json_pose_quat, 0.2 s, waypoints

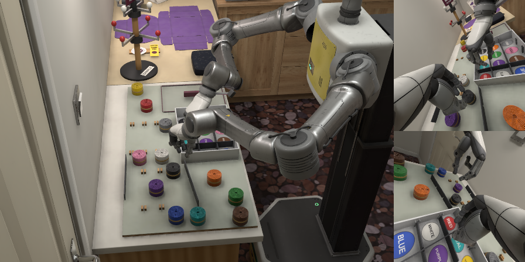R 545 -7 101, -1 0 -100, 78 62 -1, 18, tips 16 33 134, 26 68 135, 7 68 135, -11 44 71. L 610 155 153, 0 -3 -100, -51 86 -3, 18, tips 16 -34 134, 26 -68 135, 7 -68 136, -11 -43 71. Base. Camera 698 1384 1217, -8 -78 -62, -99 10 0
{"right": {"position": [0.545, -0.007, 0.101], "rotation": [0.004, -0.435, -0.900, 0.004], "gripper": 0.018, "thumb": [0.016, 0.033, 0.134], "index": [0.026, 0.068, 0.135], "middle": [0.007, 0.068, 0.135], "ring": [-0.011, 0.044, 0.071]}, "left": {"position": [0.610, 0.155, 0.153], "rotation": [0.004, 0.266, -0.964, 0.014], "gripper": 0.018, "thumb": [0.016, -0.034, 0.134], "index": [0.026, -0.068, 0.135], "middle": [0.007, -0.068, 0.136], "ring": [-0.011, -0.043, 0.071]}, "base": [0.000, 0.000, 0.000]}

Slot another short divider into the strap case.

{"right": {"position": [0.557, 0.047, 0.100], "rotation": [0.001, -0.501, -0.865, 0.003], "thumb": [0.016, 0.034, 0.134], "index": [0.026, 0.067, 0.135], "middle": [0.007, 0.067, 0.135]}, "left": {"position": [0.640, 0.199, 0.168], "rotation": [0.001, 0.336, -0.942, 0.006], "index": [0.026, -0.067, 0.135], "ring": [-0.011, -0.044, 0.071]}}
